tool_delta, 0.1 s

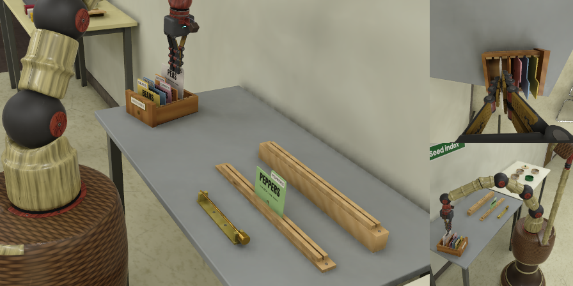R -107 605 1648, -5 100 6, -74 1 -67, 2. Base. Camera 775, 2 48 88, 100 -4 0

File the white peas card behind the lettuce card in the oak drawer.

R502500506500501500498 B500500500
